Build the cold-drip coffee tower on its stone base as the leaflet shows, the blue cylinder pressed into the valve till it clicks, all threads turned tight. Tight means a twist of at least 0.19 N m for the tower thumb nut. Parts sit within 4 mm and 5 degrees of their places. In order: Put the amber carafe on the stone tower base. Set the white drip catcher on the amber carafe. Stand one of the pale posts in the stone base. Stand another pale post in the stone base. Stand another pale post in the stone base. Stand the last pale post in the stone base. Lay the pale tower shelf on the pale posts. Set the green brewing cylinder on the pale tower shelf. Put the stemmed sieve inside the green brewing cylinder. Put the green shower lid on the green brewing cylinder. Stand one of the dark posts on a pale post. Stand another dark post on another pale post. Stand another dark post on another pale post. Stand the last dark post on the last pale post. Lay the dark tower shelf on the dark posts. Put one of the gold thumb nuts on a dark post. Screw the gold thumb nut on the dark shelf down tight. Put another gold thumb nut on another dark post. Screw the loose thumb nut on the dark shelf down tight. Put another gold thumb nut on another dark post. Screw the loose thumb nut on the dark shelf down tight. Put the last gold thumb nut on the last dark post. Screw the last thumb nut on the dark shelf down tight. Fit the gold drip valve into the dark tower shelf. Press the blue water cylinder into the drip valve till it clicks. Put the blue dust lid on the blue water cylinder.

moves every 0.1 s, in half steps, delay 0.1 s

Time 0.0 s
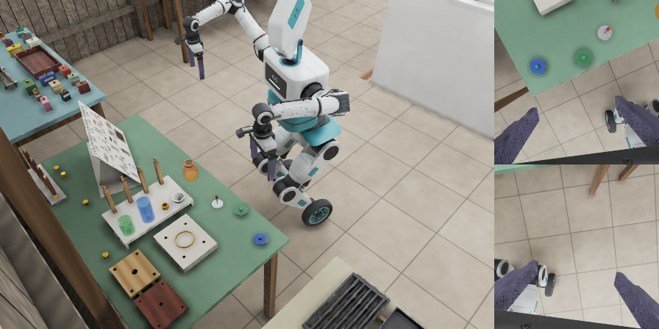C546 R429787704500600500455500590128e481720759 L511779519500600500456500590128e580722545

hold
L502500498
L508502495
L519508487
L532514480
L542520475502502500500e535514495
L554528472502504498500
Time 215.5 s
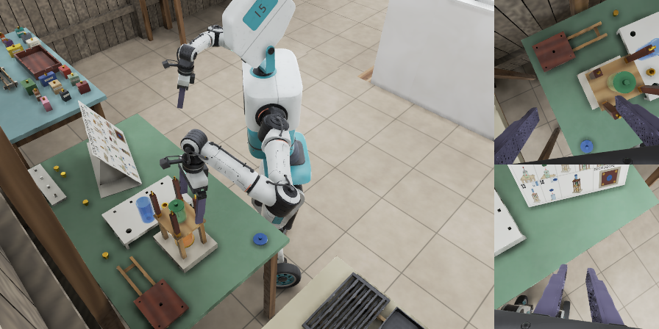C546 R420773619474596500499500600032e460726685 L447753453484598493457500591127e523723433

B501500430
B500500435
B500500443
B500500454
R500500498 B500500467
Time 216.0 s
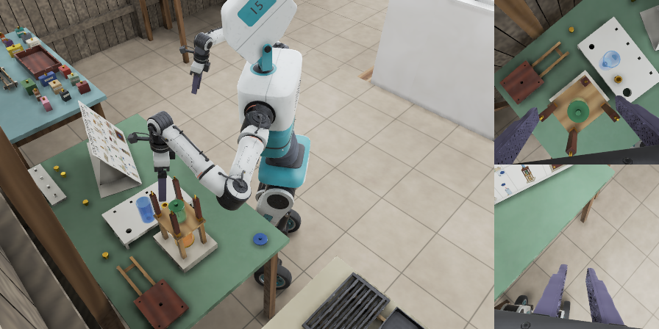C546 R435773644474596506524500597032e492726700 L421753477483598497481500598127e487723440

L500500498 B500500480
hold
R498500498 L500500496
L500500498
hold
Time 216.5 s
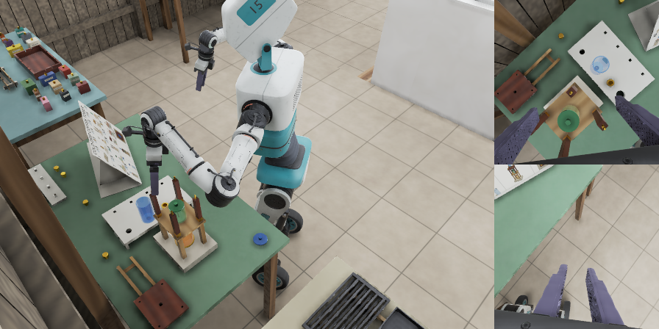C546 R439773648475596507528500596032e500726702 L416753482483598497486500599127e479723443

hold
L505486486502492500500
L511478467504480498500
L519502437506462496500
L527532412508448497500
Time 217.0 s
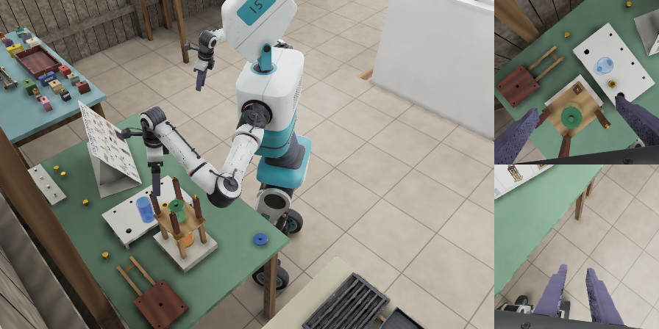C546 R439773649475596507529500596032e500726702 L418750478483599498475498597127e480723442

L532546398510440497500
Re498500500 L530546396508438497500e585500491
Re498500500 L528550398508436495500e583474496
L526554398506434496500e566466501
L518560401506434496500e546482502
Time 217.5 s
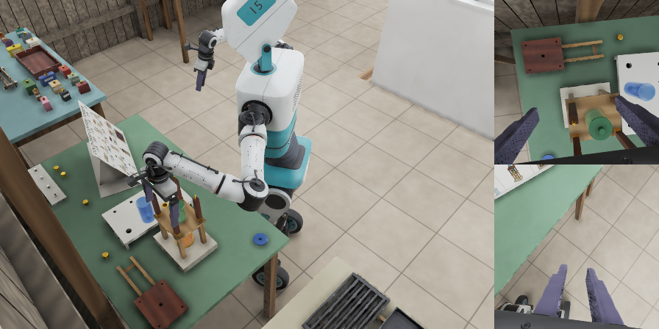C546 R439773649475596507529500596032e500726702 L426763450489599499426492566127e501724440

L509570408506432496500
L501582416506430496500
L494590423504432496500
L483594434504434496500
L476600444502434496500
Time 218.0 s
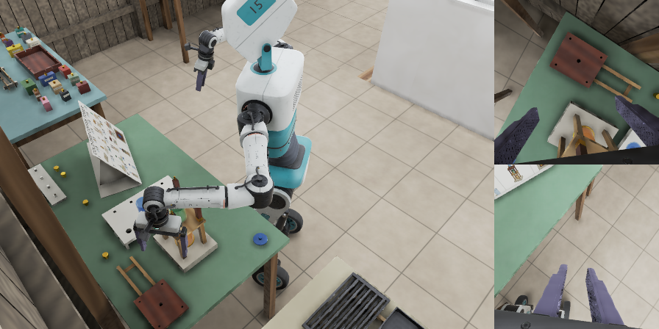C546 R439773649475596507529500596032e500726702 L427785426494600500400494507127e506721440

L470604452502436494500
L465604457502436496500
L465606461500438496500
L467608465500444496500
L472606474500456498500
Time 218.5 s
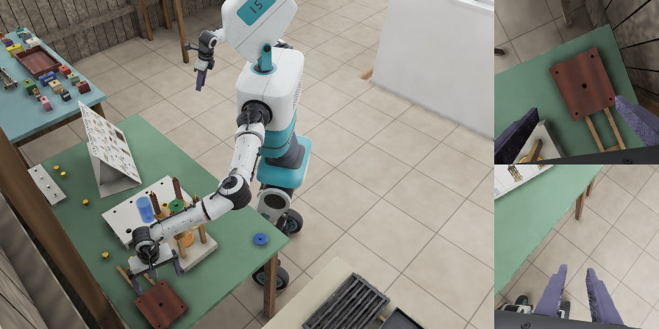C546 R439773649475596507529500596032e500726702 L418816412500600501417500444127e483724442

L479602480498468500500
L487580489498482500500
L492554497
L496528502498500502500
hold
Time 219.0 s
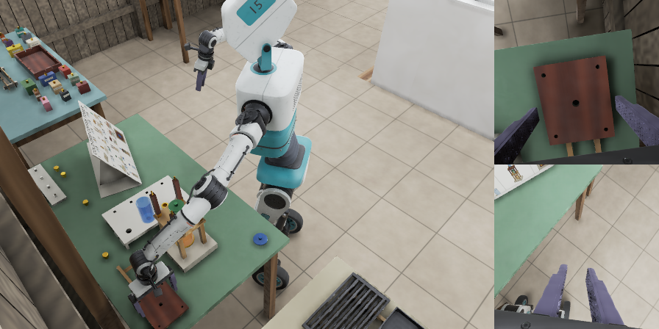C546 R439773649475596507529500596032e500726702 L416835409500600500427500432127e469730447

L498500502500500500500
hold
hold
L498512500500498500500
L496522500
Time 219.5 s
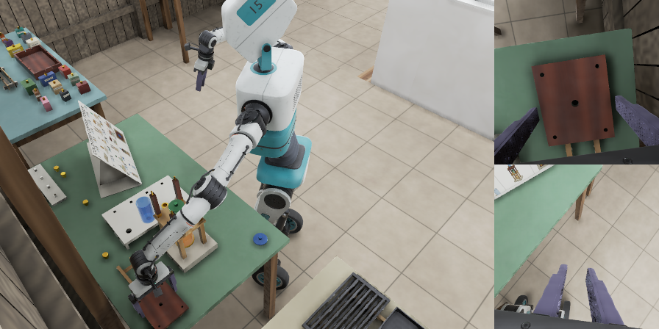C546 R439773649475596507529500596032e500726702 L415835409500600500427500431127e469730447

L496526500
L498524500
L500524500
L500524500
L500524500
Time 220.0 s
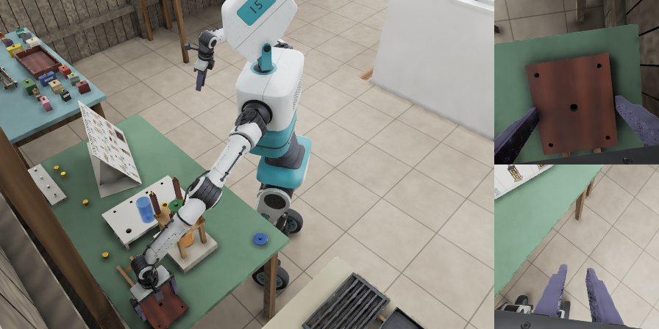C546 R439773649475596507529500596032e500726702 L415842409500600500428500431128e464735450

L500524498500500502500
L500520500
L502518502
L504516504
L506514506498500502500
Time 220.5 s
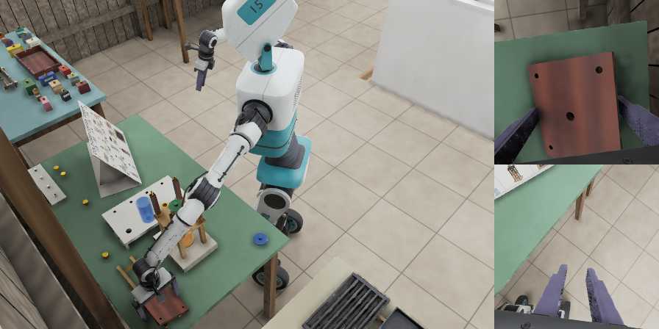C546 R439773649475596507529500596032e500726702 L416845410501600501428502431128e463738451

L504512504
L502508502
L502502502
L500502500
L496502496
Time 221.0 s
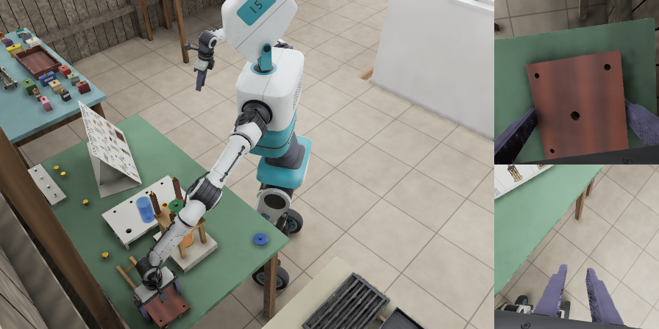C546 R439773649475596507529500596032e500726702 L417847411500600501428501431128e464736450

L493500491
L492502493
hold
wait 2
L500502500500500500494
hold
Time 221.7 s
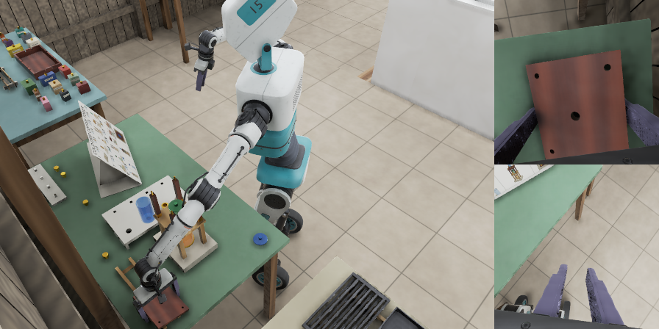C546 R439773649475596507529500596032e500726702 L416847410500600500428500431128e463738451

hold
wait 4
L500498500
L500494500
L500490500
L500492500
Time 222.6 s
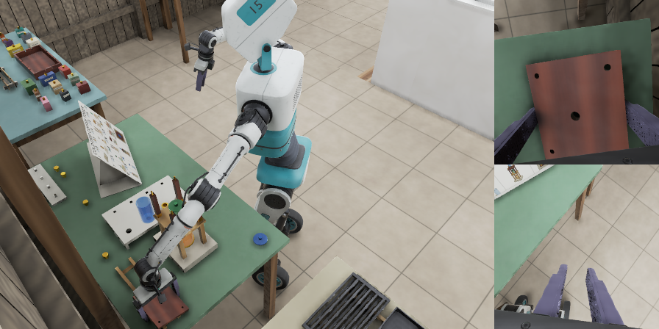C546 R439773649475596507529500596032e500726702 L416846410500600500428500431127e464737450

hold
hold
L500498500
hold
L500492500
L500486500
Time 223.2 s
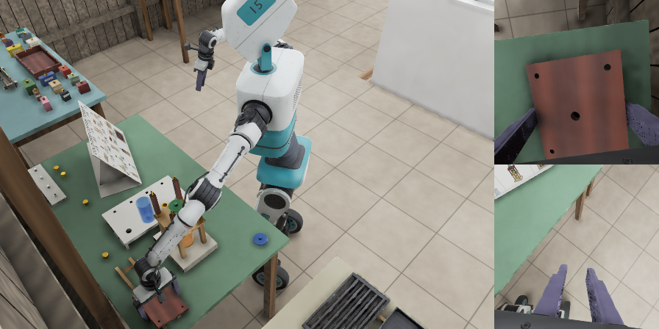C546 R439773649475596507529500596032e500726702 L416846410500600501428500431127e464736450

L500478498
L500472500
L498464502500504500500
L496454506500508502500
L493444510500512502500
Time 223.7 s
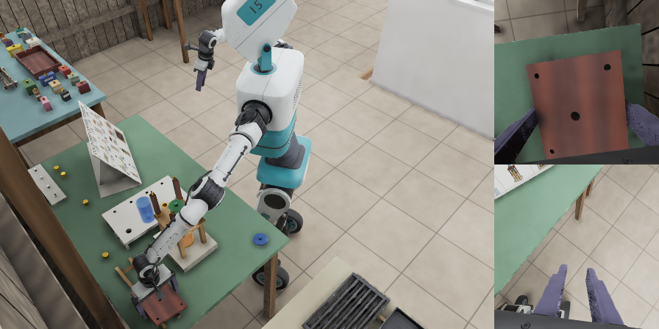C546 R439773649475596508529500596032e500726702 L416839410500600500427500432127e467732448

L491436515500518502500
L484428529500532502500
L472420546500550504500
L461416557498562504500
L459416559496566504500
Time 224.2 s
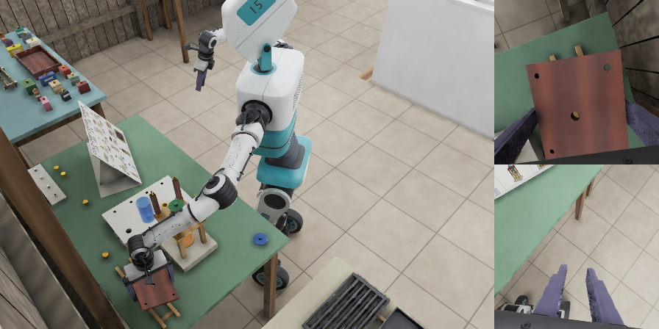C546 R439773649475596508529500596032e500726702 L411821417497600500412497453127e478725443

L459416559496568504500
L461416559496568506500
L461416561494566504500
L459416559494566504500
L457416561494566504500
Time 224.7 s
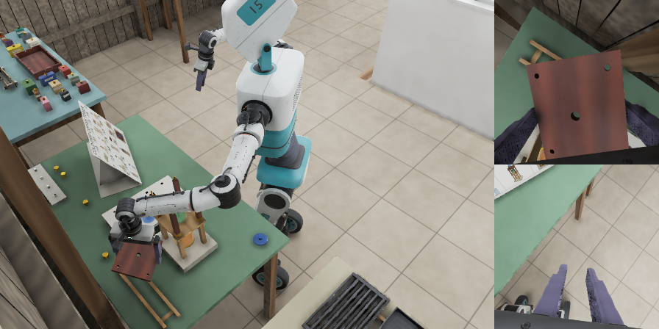C546 R439773649475596508529500596032e500726702 L401797433492600497402492516127e481723442

L459418561492566503500
L461418561490568503500
L463418563490568503500
L467420568488570503500
L472424574488572503500
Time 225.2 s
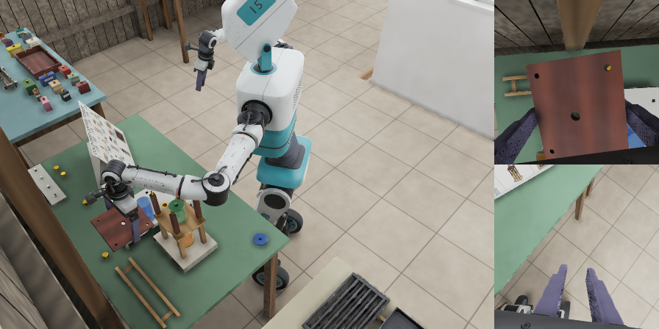C546 R439773649475596508529500596032e500726702 L389772452486599496437494577127e470723446

Re500500502 L480430581486572503500e463484517
L485436587486574503500e466482519
L493444592484574501500e466480521
L503454596484574501500e468484520
L510460601482572501500e473488518
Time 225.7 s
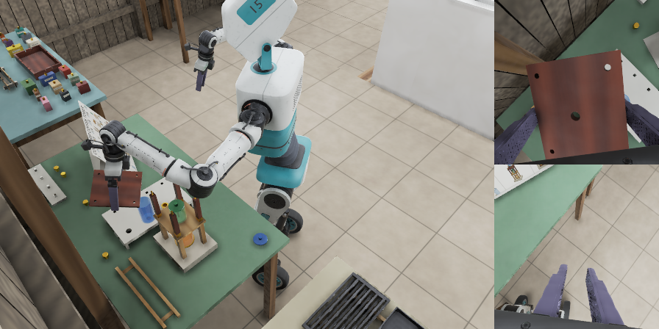C546 R439773649475597508529500596032e500727702 L385755475480598493503507600127e460718451

L518470602482570501500
L522478604482568501500
L528482604482566499500
L530486605482566499500
L530488603482564499500
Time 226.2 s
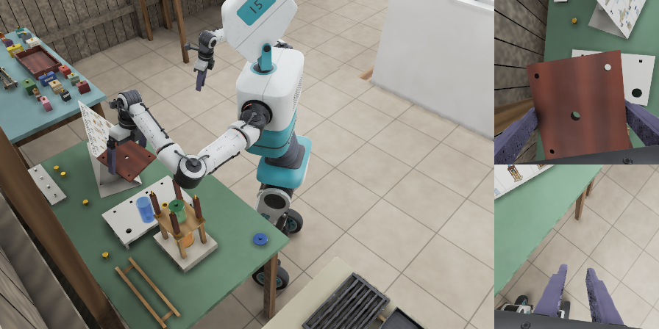C546 R439773649475596508529500596032e500727702 L391748504474596491563524574127e451715459

L529496597482560499500
L527504590484556499500e469476536
L521518568488544499500e482474527
L511528535494522500500
L503528512498508500500
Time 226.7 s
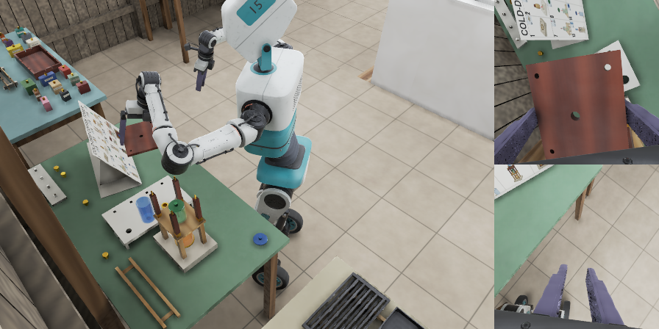C546 R439773649475597507529500596032e500727702 L397748525470595490589532533127e444711466

L500516502
hold
hold
hold
B500500504
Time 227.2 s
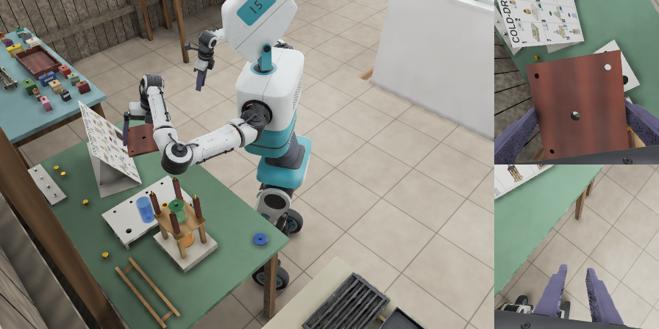C546 R439773649475596507529500596032e500727702 L398752527469595490590532529127e443712467

B500500515
B500500530
L500500496 B500500545
R498500496 B500500557
B500500565
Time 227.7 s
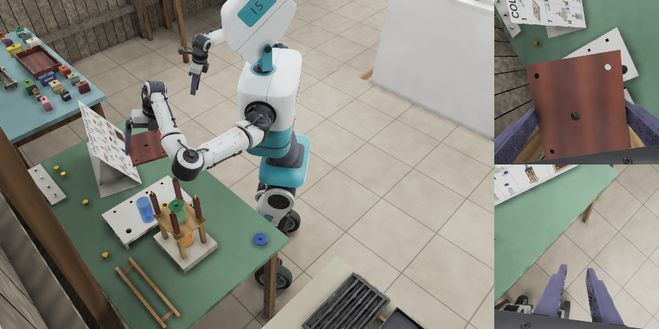C546 R431773638474597505518500598032e489727699 L403752513471595487586532539127e453712460

L502498498 B500500568
B500500568
B500500564
B500500556
B500500545
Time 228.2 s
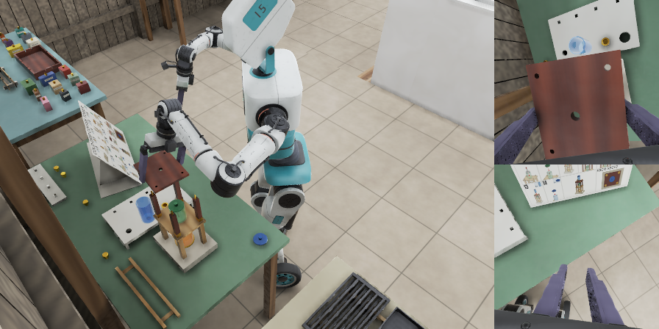C546 R417773611474597498493500600032e458727684 L422752483474595480574532559127e484712443

L498498502 B500500531
R500500502 B500500515
R500500504 L498500504
hold
hold
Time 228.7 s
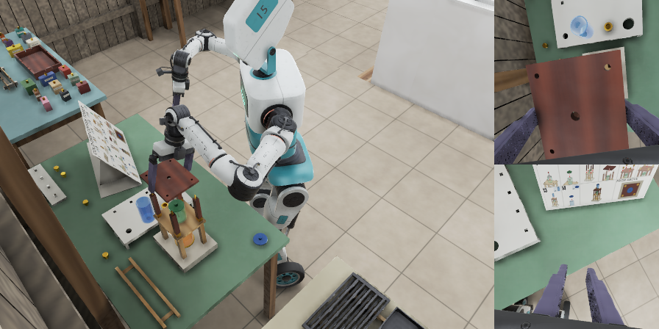C546 R414773603474596496485500599032e447727677 L429752475476595478569532565127e496712440

hold
L500518500
L502538500
L502554500
L502562500
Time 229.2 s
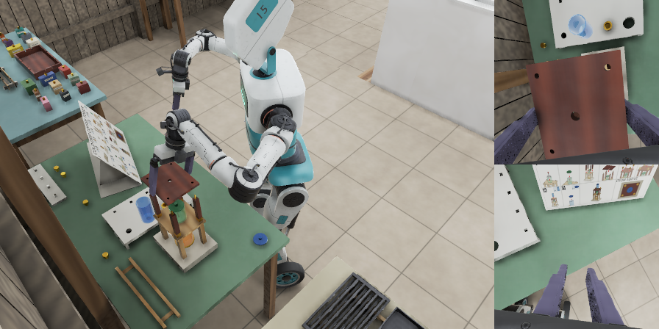C546 R414773603474596496485500599032e448727677 L429758475476595478569532565127e497713439

L502554500
L502536502
L500516502
hold
L500500500
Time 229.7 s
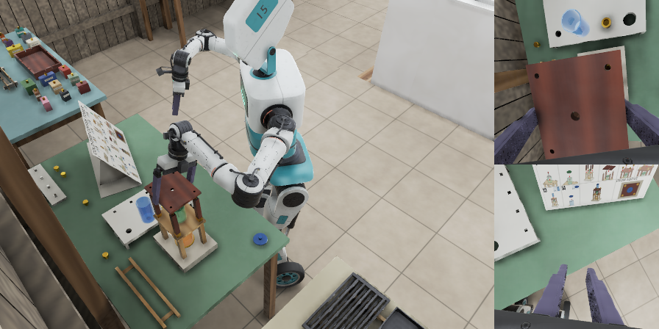C546 R414773603474596496485500599032e447727677 L429769475476595478569532565127e498718438

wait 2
L500502498
L500506496
L500512498
L500514500
L502510500
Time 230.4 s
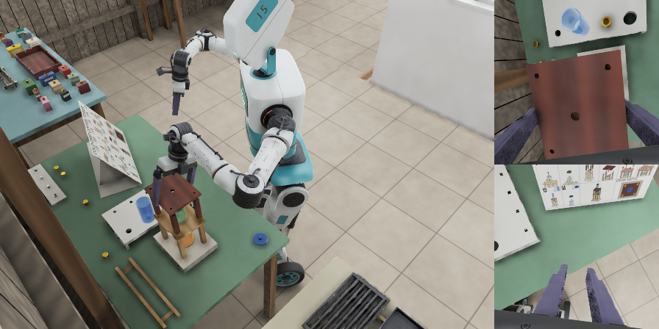C546 R415773603474596496485500599032e447727677 L429770475476595478569532565127e498718438

hold
hold
hold
R502496522500504500500 L500506500
R504490546500506500505 L500514500
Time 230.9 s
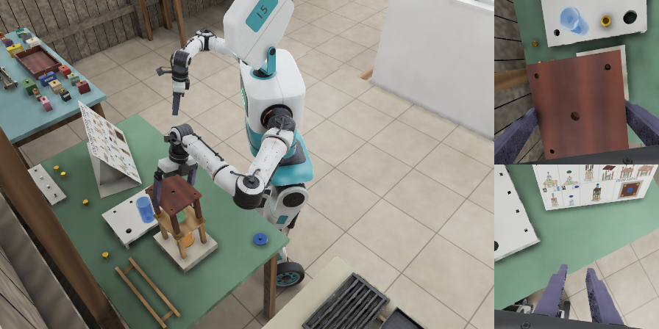C546 R415773603474596496486500599032e447727677 L429772475476595478569532565127e499719438

R506482573500510500500 L500516502
R507478591500512500508 L500514500498500502500
R510476601500514500500 L500510500
R510476605500516498504 L500504500500500500510
R510476607500514498500
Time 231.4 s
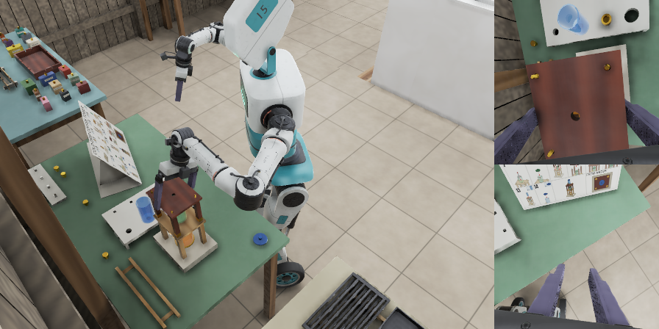C546 R417767626473596499497501600044e462725691 L429775475476594478569533564127e499720438

R510476605502514500503
R508478599502514500500
R507480591502514500500
R507484569500510500500
R505490544500506500500
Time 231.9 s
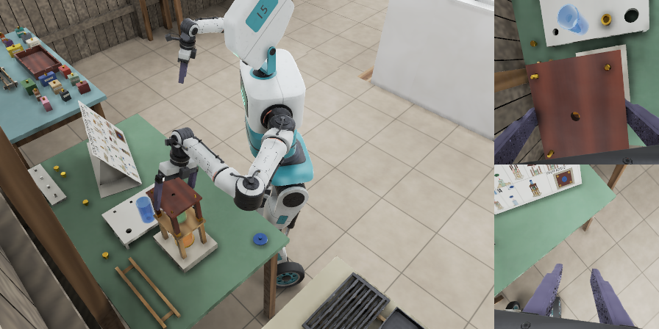C546 R419761654474596502510501600047e486723703 L429775475476594478569533564128e499720438

R500496524 L498504498494500506500
L494508496489500511500
R500500500 L496506498493500510500
L500496500498500504500
L508474507
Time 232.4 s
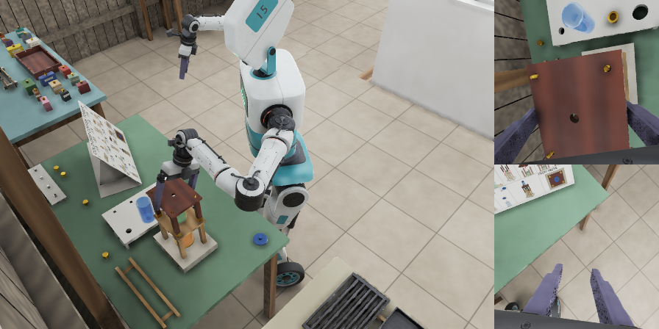C546 R419760657474596502511501599047e488723704 L429776474470592473567540563128e499721437

L515450515e498476502
L522428522
L524418522502496502500
L503428508513472513500
L479446490526446524500
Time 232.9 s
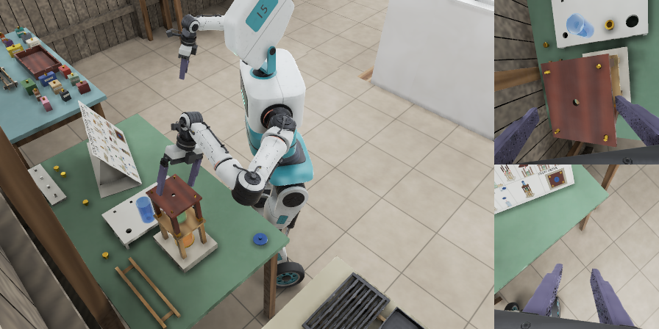C546 R419760657474596502511500599047e488722704 L433758478468591474559541570128e499714438

L464460479536428531500
L458468479541420535500
L459472481543422535500
L461474481544428531500e523502492
L469478484536442525500
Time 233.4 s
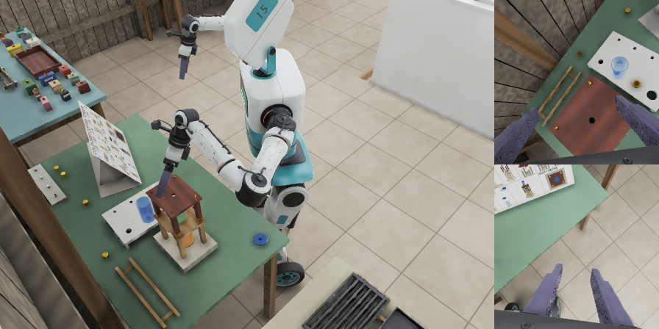C546 R419760657474596503511500599047e488722704 L423750474457589481494518598128e502715437

L481484488525462516500
L490494495513480509500
hold
L500500500
hold
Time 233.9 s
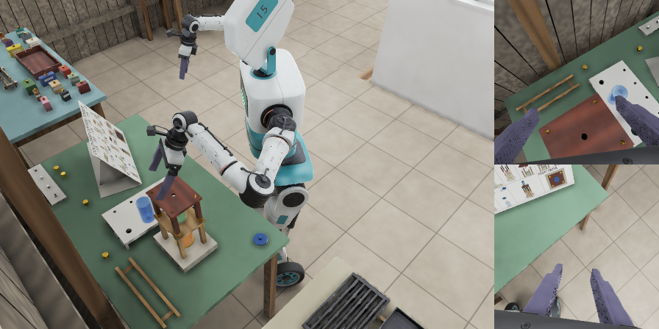C546 R419760657474596503511500599047e488722704 L419747471452586484468500595128e504715436

hold
B500500502
B500500507
B500500513
B500500518
B500500523
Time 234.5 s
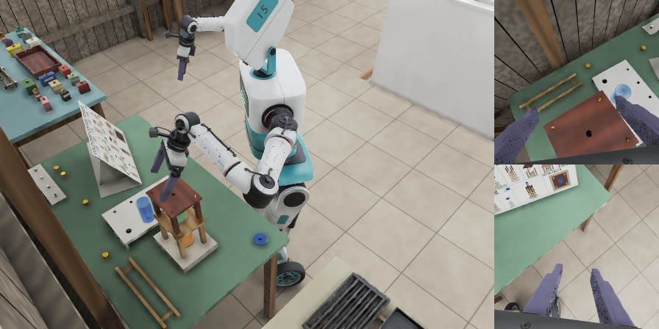C546 R417760654474596502508500600047e485722703 L422747468453586483466500594128e507715436

L500500498 B500500528
B500500532
B500500537
L502500500 B500500542
R498500498 B500500547
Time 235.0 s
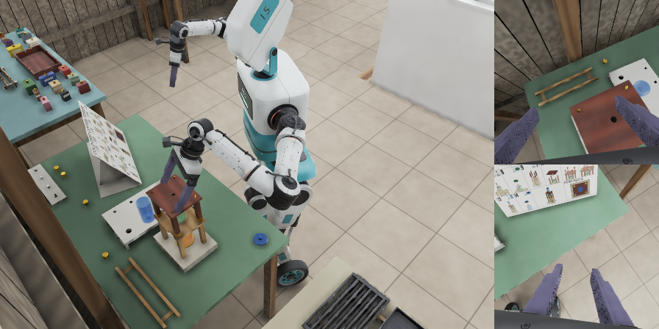C546 R408760639474596499496500600047e470722697 L436747456455586477455500589128e523716434

B500500551
B500500555
B500500558
B500500562
B500500566
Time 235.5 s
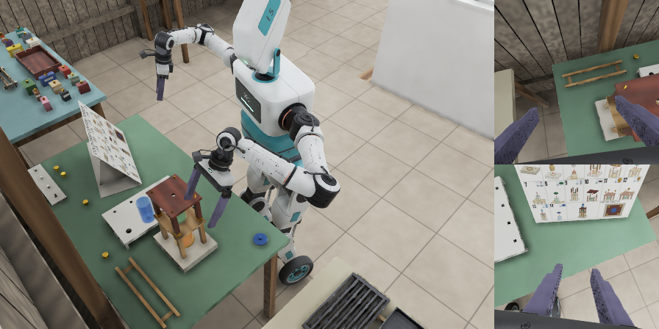C546 R396760612475596493476500597047e446723683 L462747439461586469437500578128e551716435

B500500569
L502500498 B500500572
B500500575
B500500577
B500500579
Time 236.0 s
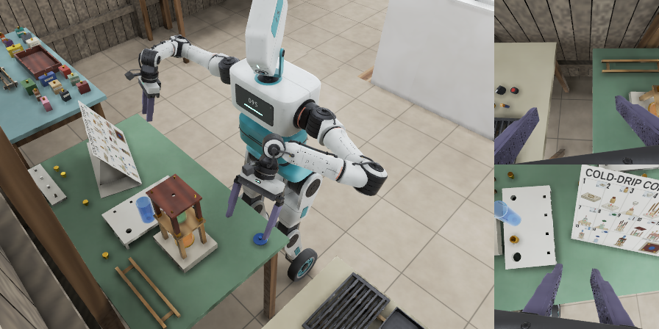C546 R390760574477596487450500587047e420723656 L501747425471586459419500558128e587716446

B500500581
B500500583
B500500584
R502500498 B500500585
B500500585
